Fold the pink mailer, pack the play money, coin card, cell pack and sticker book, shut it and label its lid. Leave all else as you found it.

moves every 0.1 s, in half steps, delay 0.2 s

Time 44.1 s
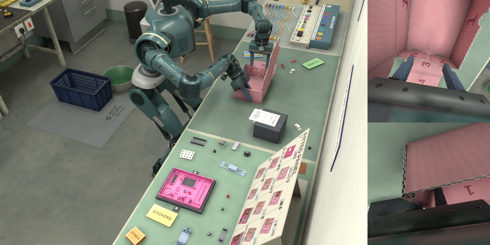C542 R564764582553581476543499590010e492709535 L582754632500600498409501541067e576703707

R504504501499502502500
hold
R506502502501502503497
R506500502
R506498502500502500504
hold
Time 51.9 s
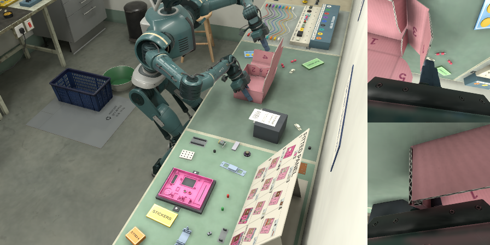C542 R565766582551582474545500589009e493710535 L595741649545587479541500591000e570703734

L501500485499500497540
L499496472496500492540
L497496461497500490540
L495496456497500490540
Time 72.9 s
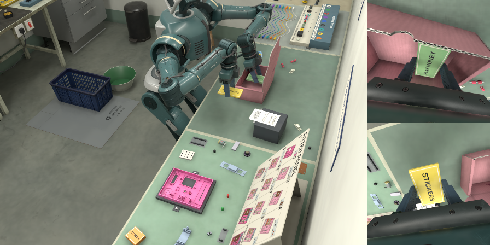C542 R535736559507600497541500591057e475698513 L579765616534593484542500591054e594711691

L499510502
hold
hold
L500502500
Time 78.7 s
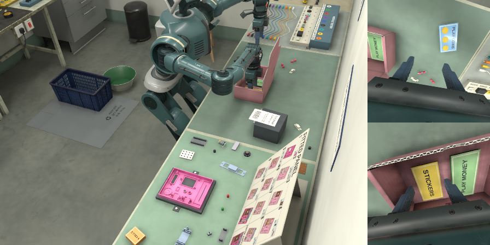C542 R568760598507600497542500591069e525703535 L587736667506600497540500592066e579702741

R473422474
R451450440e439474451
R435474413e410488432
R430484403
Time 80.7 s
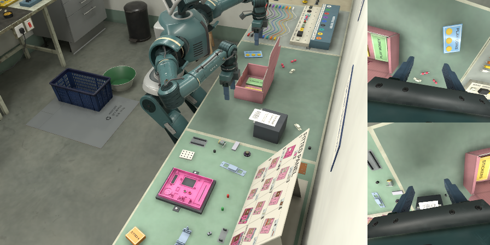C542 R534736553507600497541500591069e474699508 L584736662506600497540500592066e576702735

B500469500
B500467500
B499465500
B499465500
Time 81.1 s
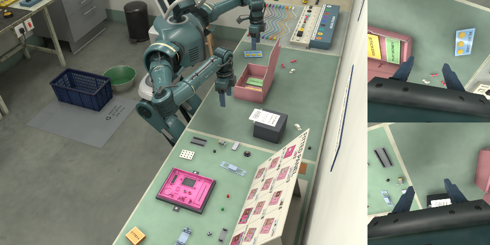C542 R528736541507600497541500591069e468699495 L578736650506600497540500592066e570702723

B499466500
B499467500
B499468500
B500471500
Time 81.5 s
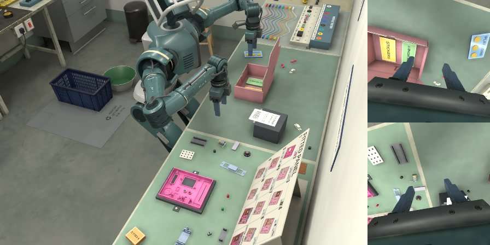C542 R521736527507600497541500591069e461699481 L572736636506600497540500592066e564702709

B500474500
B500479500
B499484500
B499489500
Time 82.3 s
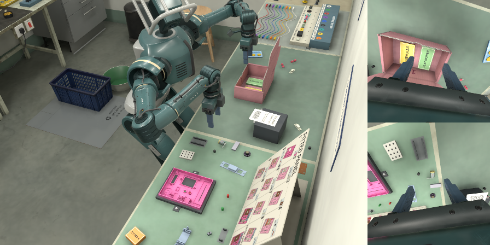C542 R515736513507600497541500591069e455699468 L565736622506600497540500592066e557702696

hold
hold
R483502475500502500500 L509506529500496500500
R466506447500504500500 L517512561500490500500
R450508427500506500500 L520516588500484500500
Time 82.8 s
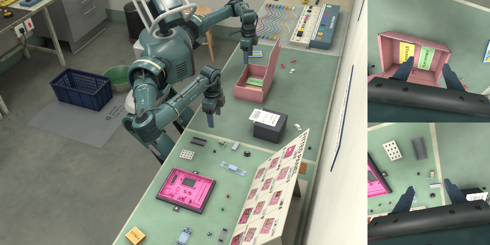C542 R515736513507600497541500591069e452699468 L566736623506600497540500592066e556702698

R442510412500508500500 L527520603500482500500
R438510406500510500500 L531522611500482500500
R438512406500510500500 L530520613501482498500
R439512404497508501500 L530520613501482498500
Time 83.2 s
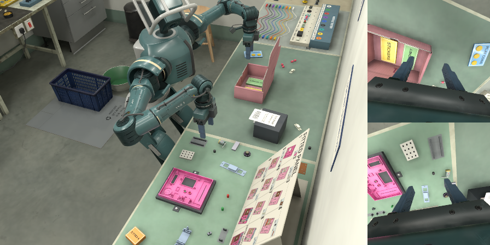C542 R503738496507600497546499589069e429703470 L571740643506600498529500596066e539705714

R439510404497508501500 L531522611500482500500
R437510403500510500500 L531522611500480500500
R438510406500510500500e445510529 L528520607502480501500e448502522
R438512406497508501500e457510525 L524518593503484499500
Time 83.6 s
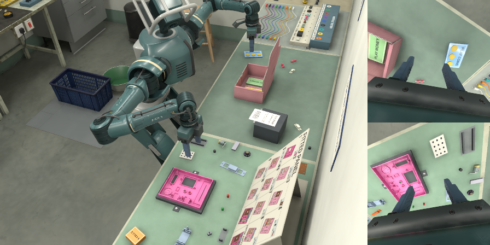C542 R489741475506600497552499586069e411705477 L578745669507600498515501599066e521704723

R437512403497508501500e464506523 L521514571501488498500
R437510403499510502500e474502520 L512506538
R438510406499510502500e483502513
R438512406498508499500e492502510 L500500500
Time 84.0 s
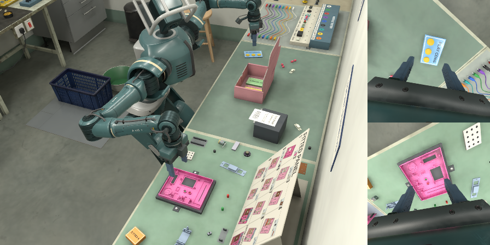C542 R474743454506600496557500582069e403707482 L583749687507600499504500600066e515705725

R439512404498508499500e499502502
R439510404497510501500
R439512404499510502500
R440512406499508502500
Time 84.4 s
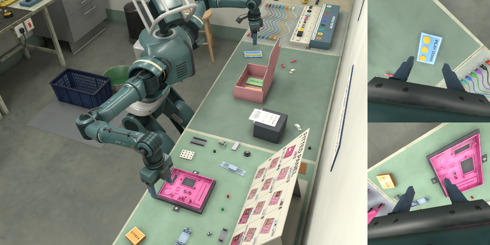C542 R460745433506600496563499578069e402707483 L583749688507600500504500600066e515704725

R444510408498508499500
R453508422498508499500
R465506439497506501500
R482502466
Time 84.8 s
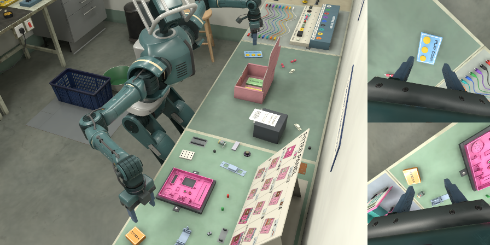C542 R446748413506600496568499573069e408706479 L583749688507600500504500600066e515704725

R498500489
hold
hold
hold
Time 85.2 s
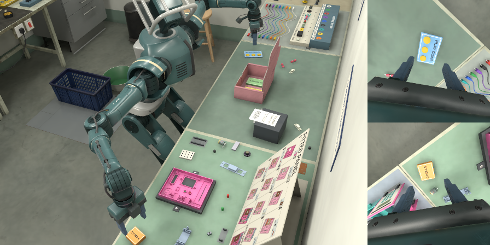C542 R442748407505600495569500572069e411705477 L583749688507600500504500600066e515704725

hold
hold
R503500499
hold
hold
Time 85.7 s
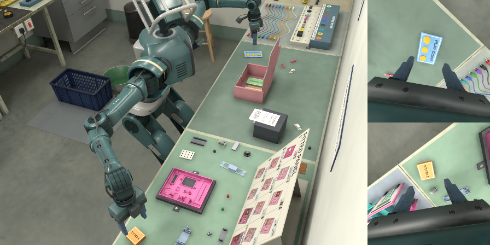C542 R443748406505600495569500572069e411705477 L583749688507600500504500600066e515704725

hold
R495520502500500500493 L501522498500500500514
R489544502 L502546494
R487562502 L502562494
R489568500 L503568497
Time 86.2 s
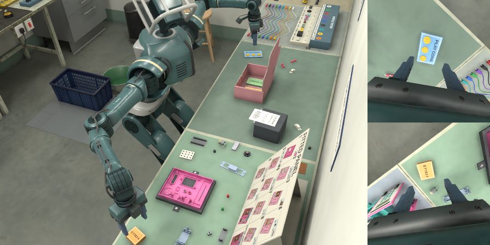C542 R442752407505600495569500572069e410705478 L583752687507600500504500600071e515704725

R494562500 L501562498
R496550501 L500550500
R498536499 L500536500
R500524500 L500524500
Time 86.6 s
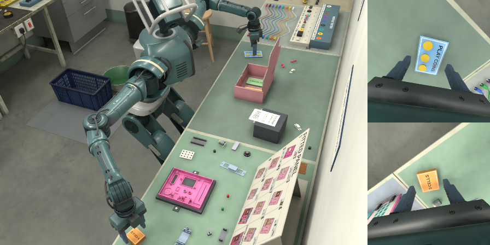C542 R440766407505600495569500572062e409706478 L584766686507600500504500600080e516703724

R500512500500502500500 L500512500
hold
hold
R500502500500500500480 L500504500499500502480
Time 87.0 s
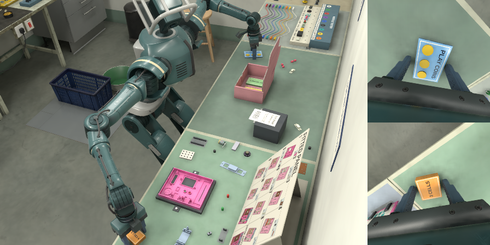C542 R440770407505600495570500572063e409706478 L584770686508600500504500600080e516703724

hold
hold
hold
hold
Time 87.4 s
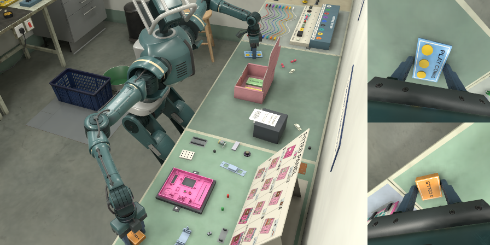C542 R440770407505600495570500572047e409706478 L584770687507600500504500600064e517703724

hold
R501486498 L498488499e494510504
R501466498 L500468500e491506501
R500438500 L502436501e493500502
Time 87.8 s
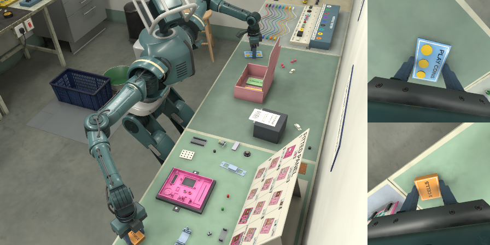C542 R440769407505600496570500572046e409706478 L584769686507600500504500600063e516704724

R503416503e496502501 L499412497
R511406512500498500500e497504501 L495400483500504500500
R520408528500496500500 L490406462500508500500
R539436556500494500500 L481434428502512501500
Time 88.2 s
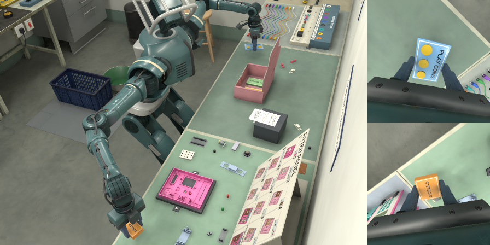C542 R441752408505600495569500572046e408706479 L583751685507600499505500600063e516705724

R558468582502492501500 L472466399502516501500
R566486594502492501500 L467482384500518500500
R569492599500492500500 L466486382497520501500
R570494601502490501500e490508511 L468488382499520502500
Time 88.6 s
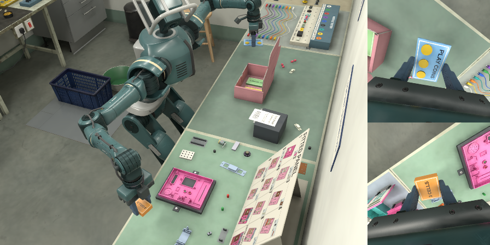C542 R452742424505600495565501576046e403706482 L578741665508600500516499599063e527704721

R570496601503490499500e500508500 L468488382500520500500
R571496598503490499500 L468486380498520499500
R570496601503490499500 L469486385497520501500e586490425
R570496601503490499500 L473490403499516502500e572488430
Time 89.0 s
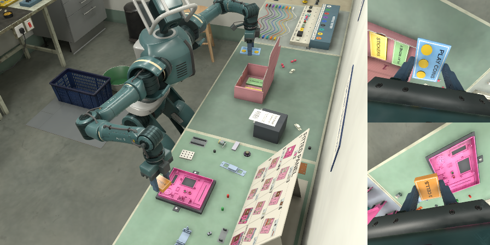C542 R468740445505600495560501580046e402707483 L570738638507600498531499595063e546704708

R572494602503490499500 L480492425500512500500e553488440
R572494602503490499500 L489496460
R572496602503490499500 L496498488
R570494601503490499500 L500500500
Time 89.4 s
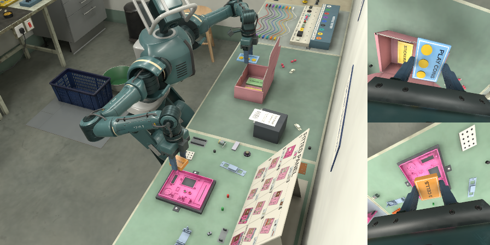C542 R483739467506600495554501584046e409706478 L565736622507600498540499592063e558702695

R570494601503490499500
R568496601504490501500
R570496601504490501500
R571494599503492499500e613482481
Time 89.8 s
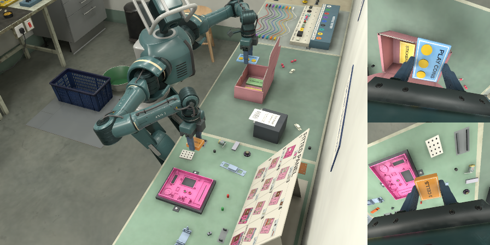C542 R498738488506600496547501588046e426704471 L565736622507600497540500592063e558702695

R565494597501492498500e612478489
R553494583500492500500e599480497
R543496564502494501500
R526498535503496499500
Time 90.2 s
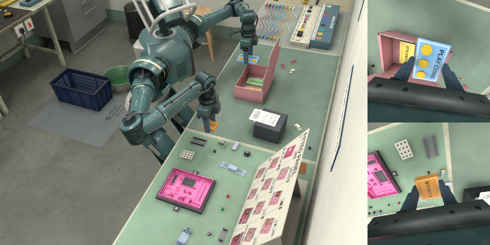C542 R512737509506600496542501591046e450700468 L565736622507600498540500592063e558702695

hold
hold
hold
hold
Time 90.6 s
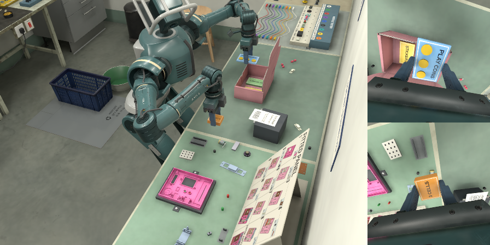C542 R516736513506600497540500591046e456699468 L565736622507600497540500592063e558702695

hold
hold
R498500499
hold
L499500502
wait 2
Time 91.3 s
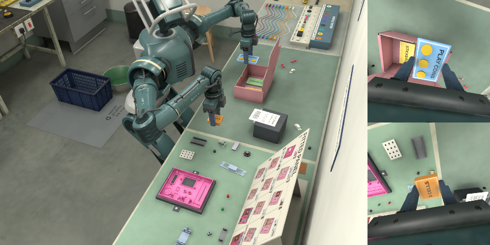C542 R516736513507600498540500592046e455699468 L565736622507600497540500592063e558702696

B499502500
B497505500
B494510500
B491515500
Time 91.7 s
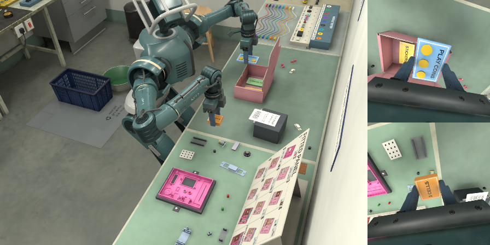C542 R516737513506600498540500592046e455699469 L565736623507600498540500592063e557702697

B488520499
B486524499
B484528499
B482531499
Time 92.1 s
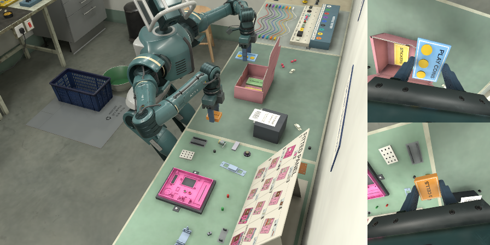C542 R514736522506600498540500591046e454699479 L564736631507600498540500592063e556702706

B480533499
B479535499
B479536499
B480536499
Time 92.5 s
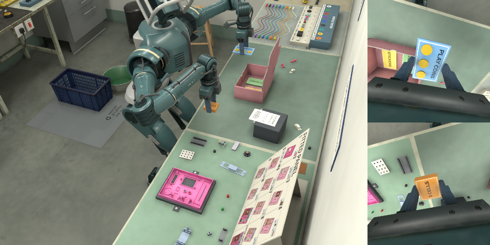C542 R512736538506600498541500591046e452699496 L563736647507600497540500592063e555702723

B480534499
L501500498 B481533499
B482530500
B484527500
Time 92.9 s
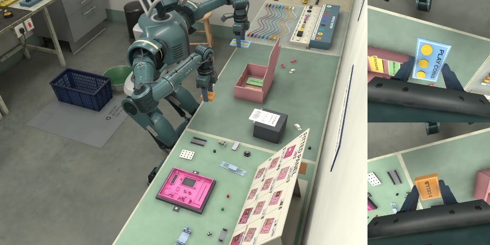C542 R510736556506600497541500591046e449699514 L561736665507600497540500591063e553702740

B486524499
B488520499
B491515500
B494510500
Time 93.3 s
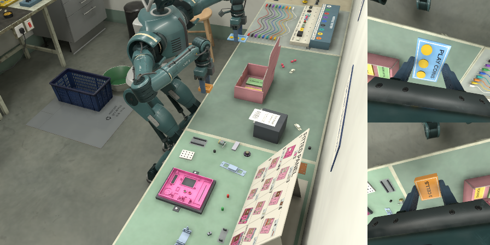C542 R509736569506600497541500591046e448699526 L560736678507600497541500591063e552702753

hold
hold
hold
hold
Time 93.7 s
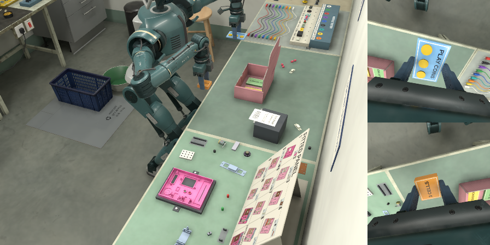C542 R508736574506600497541500591046e447699529 L559736682507600497541500591063e552702756

hold
L508504471
L518508438
L526510409
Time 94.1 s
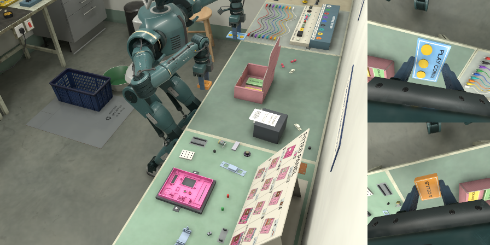C542 R508736573506600497541500591046e447699529 L559736681507600497541500591063e553702753

L532512392
L532514386498502499500
L533514384
L533514384
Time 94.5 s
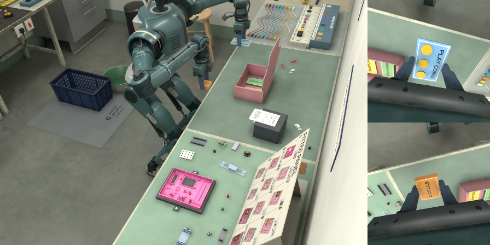C542 R508736573506600497541500591046e447699529 L565739661506600498541499591063e563702731

L533514384e513496392
L535514385e503492389
L533514389e496498392
L532530405e490508407
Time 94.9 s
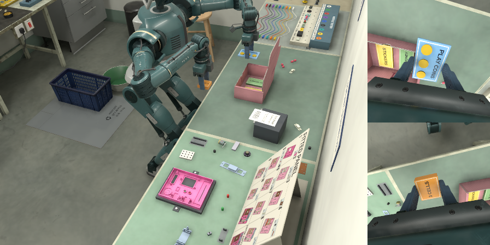C542 R508736573506600497541500591046e447699529 L572742635506600498541500591063e566702706

L528550427e489520435
L522564461498502499500e493530466
L514570486e498532489
L507568498e499536502
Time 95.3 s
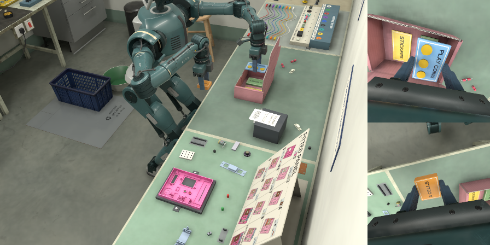C542 R508736573507600497541500591046e447699529 L578750616506600498542500591063e564705691

L502556501e500526506
L499540502
L500524500
hold
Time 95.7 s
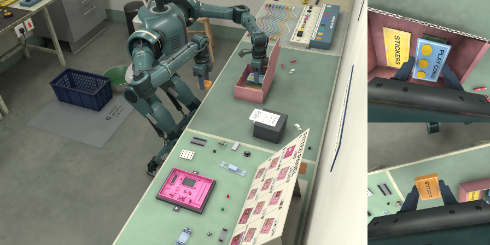C542 R508737573506600497541500591046e447699529 L579764616506600497542500591063e564711691

hold
L500500500
hold
L500500500500500500512
hold
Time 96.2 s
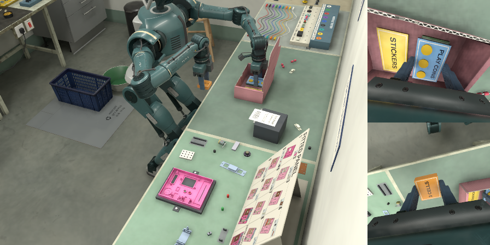C542 R508736573506600497541500591046e447699529 L579766616506600497542500591063e564712691

hold
hold
R504500501
R528504512
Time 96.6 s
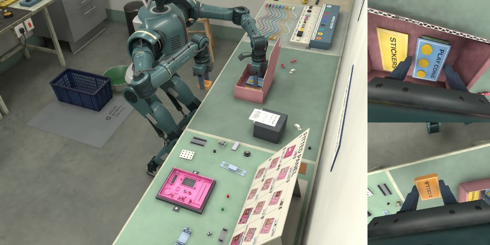C542 R508736573506600497541500591046e447699529 L579766616506600497542500591075e564712691

R557508525 L500496500
R582510538 L499476502
R598512546 L497452503
R606514548 L494428504
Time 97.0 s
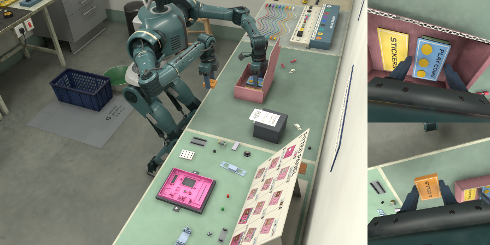C542 R519738578506600497541500591046e461699531 L579764616506600497542500591075e564711691

R609514547e602492549 L493414508
R609514547 L498416529
R608514549 L501432558
R608514549498502499500 L507458587
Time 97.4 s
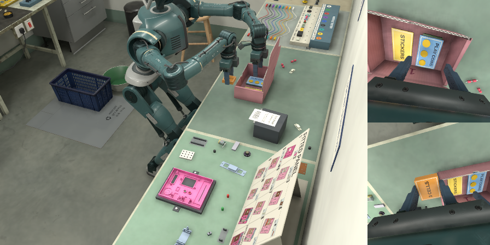C542 R543741588506600498541500591046e484698542 L578747619507600497542500591075e565703694

R603518545 L512476610
R580538531 L515486620e498494612
R555562513e530526534 L513488619
R529570502e511526512 L511486619
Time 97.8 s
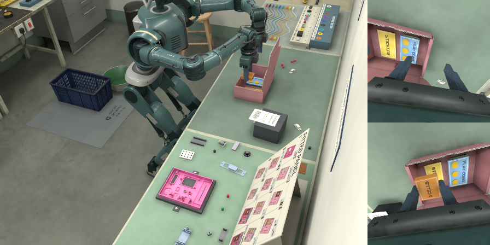C542 R565747597505600497542501591046e500701556 L580740641507600496542500591075e566701716

R511568498 L512486615
R501566496 L511490600502498501500
R501556498 L507492575
R501538498 L504496542
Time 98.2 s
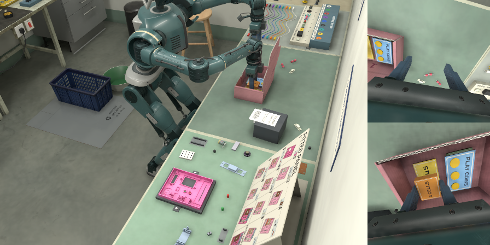C542 R569762597506600497542501591046e502707558 L583737666507600497542500591075e561701738

R500522500
R500510500
L501500498
hold
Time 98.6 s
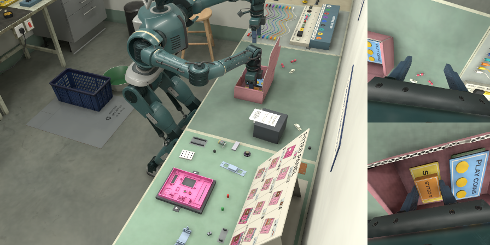C542 R569767597506600497542500591046e502710558 L584736671507600497542500591075e560701742

hold
hold
hold
L501500498
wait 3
